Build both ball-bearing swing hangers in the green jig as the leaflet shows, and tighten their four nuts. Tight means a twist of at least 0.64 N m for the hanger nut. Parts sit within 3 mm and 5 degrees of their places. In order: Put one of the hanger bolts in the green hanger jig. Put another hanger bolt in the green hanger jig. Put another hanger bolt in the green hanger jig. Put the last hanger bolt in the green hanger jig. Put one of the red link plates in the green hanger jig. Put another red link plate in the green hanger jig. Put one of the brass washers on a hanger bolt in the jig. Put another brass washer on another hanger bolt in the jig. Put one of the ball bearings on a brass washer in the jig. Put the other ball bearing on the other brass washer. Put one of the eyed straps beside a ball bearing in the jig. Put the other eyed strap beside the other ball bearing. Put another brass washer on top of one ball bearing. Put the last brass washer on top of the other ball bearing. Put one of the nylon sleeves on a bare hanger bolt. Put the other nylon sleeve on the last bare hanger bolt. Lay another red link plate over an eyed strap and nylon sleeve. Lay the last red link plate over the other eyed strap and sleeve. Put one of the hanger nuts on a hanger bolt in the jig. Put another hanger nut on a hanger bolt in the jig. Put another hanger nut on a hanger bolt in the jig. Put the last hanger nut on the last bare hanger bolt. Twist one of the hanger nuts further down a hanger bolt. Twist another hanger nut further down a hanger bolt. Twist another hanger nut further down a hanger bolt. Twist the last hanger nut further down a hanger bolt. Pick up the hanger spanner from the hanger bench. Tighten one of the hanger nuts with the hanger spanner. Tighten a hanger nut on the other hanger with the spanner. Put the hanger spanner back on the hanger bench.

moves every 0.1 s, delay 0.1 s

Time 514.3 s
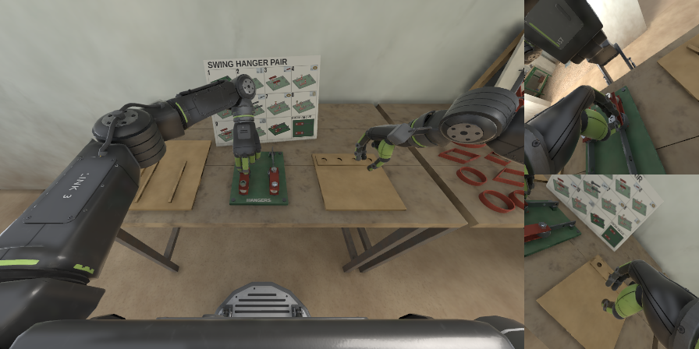C550 R572586334501600499474501597024t515527624i524566625m506566625r490540566l479539559e631541256 L487603344501600495507505600008t516465624i523444625m507439625r490458556l478458551e445548315 E500550

L499498500501525502500t497493498r500499500
L499498500501509502500
Lt497494498i500502499
Lt498496499i500501500m500504499
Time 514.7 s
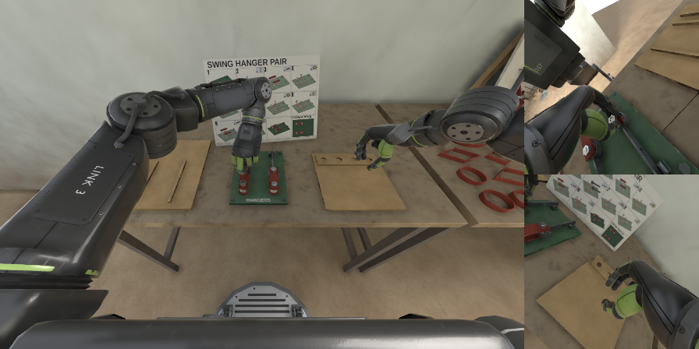C550 R572586334501600499474501597024t515527624i524566625m506566625r490540566l479539559e631541256 L487602345499600496529504595008t514465624i523444624m507438625r490457556l478458551e451544315 E500550

Lr500500501
Ll500500501
L499498498
hold
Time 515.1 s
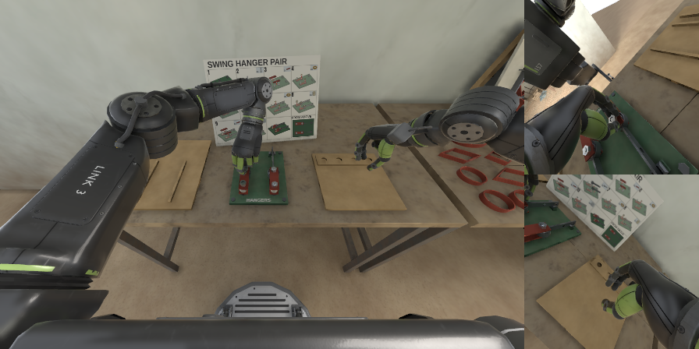C550 R572586334501600499474501597024t515527624i524566625m506566625r490540566l479539559e631541256 L487602345498600496529504595009t514465624i523444625m507438625r490457557l478458552e451544315 E500550

Lt499497499m499503499r500500501
Li500499500l501501501
Lt500498499r500501502
Ll501501502
Lt500499500m500501499l500500501
Lt499500500i500501500m501500500r500499499l500499499
Lt500502500i500498500m500498500
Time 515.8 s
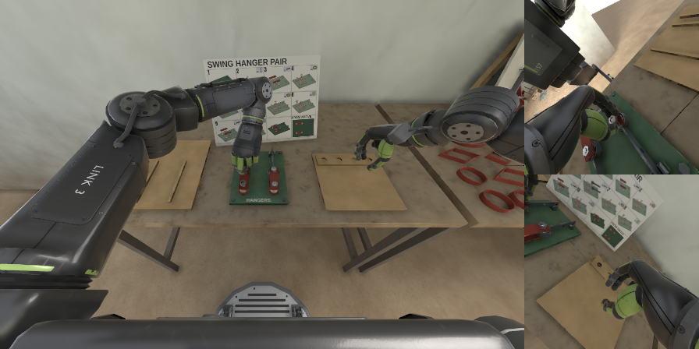C550 R572586334501600499474501597024t515527624i524566625m506566625r490540566l479539559e631541256 L487602345498600496529504595011t514467624i523443625m506438625r490458559l478459554e450543315 E500550

Lt500504500i500496500m500496500
Lt500506500i500492500m500494500r500501501l500501501
Lt500504500i500492500m500498500r500502503l500500503
Li500493500r500501503l500502505
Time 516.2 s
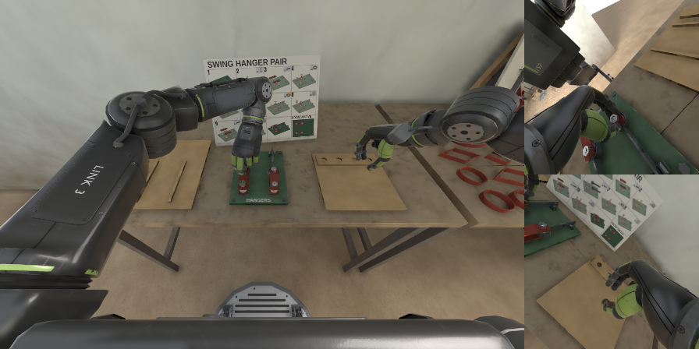C550 R572586334501600499474501597024t515527624i524566625m506566625r490540566l479539559e631541256 L487602345498600496529504595022t514472624i523436625m506433626r490459559l478459554e450543315 E500550

Li500497500
L499499499500490499500t501500500r500500502l500500502e496498500
L498498498500470499500i500501500l500500502
L497498498500457500500r500500502
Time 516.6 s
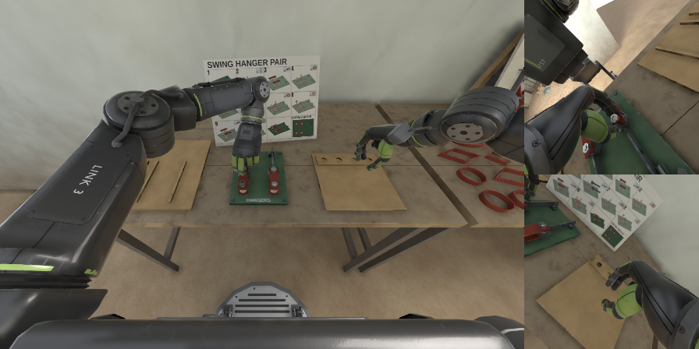C550 R572586334501600499474501597024t515527624i524566625m506566625r490540566l479539559e631541256 L487602345500600496510504599023t515472624i523433625m506434625r490459562l478460557e446543315 E500550

L496499498500452500500r499500502l501501502e457497497
L497499498500452500500e454493494
L499499497500452499500r500500502e448499490
L500499497500451499500
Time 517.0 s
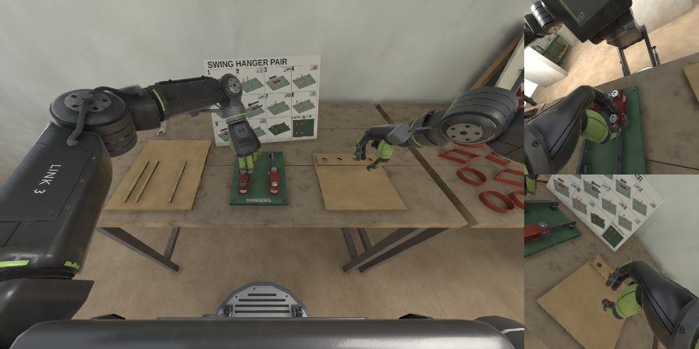C550 R572586334501600499474501597024t515527624i524566625m506566625r490540566l479539559e631541256 L487602344501600497441503581023t515472624i523434625m506434625r490459564l479461559e426542312 E500550

L499499497500451499500
L499498497500452499500r500501501
L499499497500452499500e461484478
L500499497501453499500
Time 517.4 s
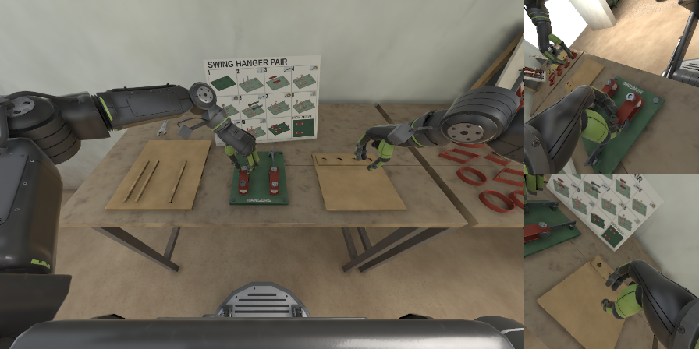C550 R572586334501600499474501597024t515527624i524566625m506566625r490540566l479539559e632541256 L487602344503600499402503521023t515472624i523434625m506434625r490460566l479461559e407538304 E500550

L501499498501454499500e484465481
L501499498501461499500
L500498498500475499500
L500499498500486500500
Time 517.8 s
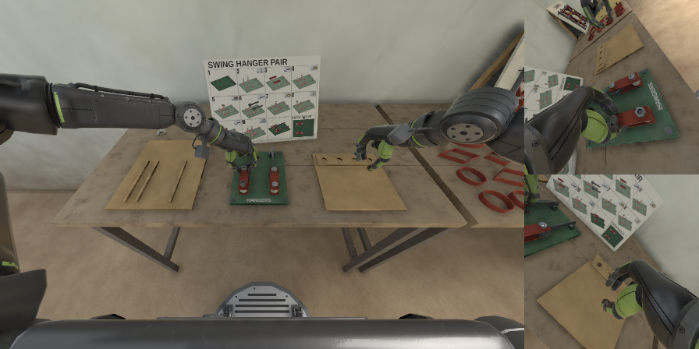C550 R572586334501600499474501597024t515527624i524566625m506566625r490540566l479539559e631541256 L487602344503600501407503464023t515472624i523434625m506434625r490460566l479461559e404524298 E500550

L500500499500490500500
L499499499500491500500
L499499498500491500500
L500499498501491500500
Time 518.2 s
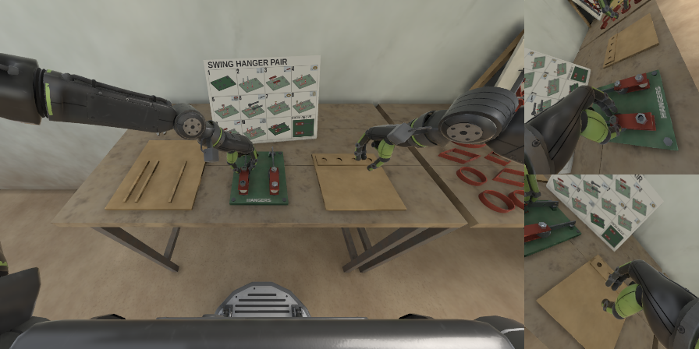C550 R572586334501600499474501597024t515527624i524566625m506566625r490540566l479539559e631541256 L487602343503600502413503451023t515472624i523434625m506434625r490460566l479461559e409515297 E500550

L500499499501490500500
L499499499500490500500e523477496
L498499499500491501500e514487497
L499500499500490501500e507494499
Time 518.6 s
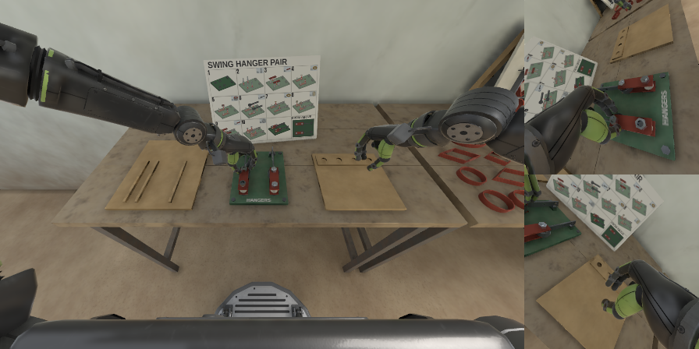C550 R572586334501600499474501597024t515527624i524566625m506566625r490540566l479539559e631541256 L487602343502600503419503441023t515472624i523434625m506434625r490460566l479461559e417506295 E500550

L499500499500489500500
L500499499500488499500
L499499499500488500500
L498499501501487500500
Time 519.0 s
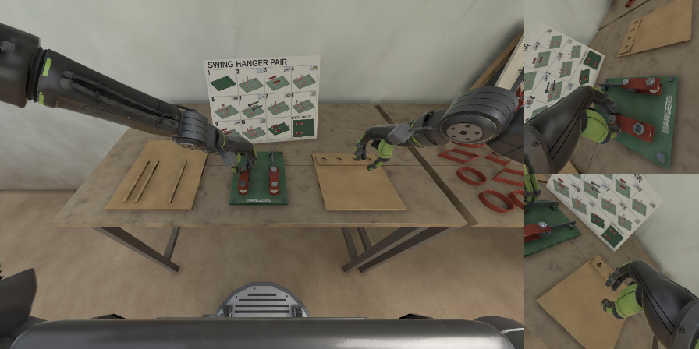C550 R572586334501600499474501597024t515527624i524566625m506566625r490540566l479539559e631541256 L487603343502600503431503428023t515472624i523434625m506434625r490460566l479461559e415508296 E500550

L499499500501487500500
L499499499500488500500
L500499499500488500500
L500499499500483500500
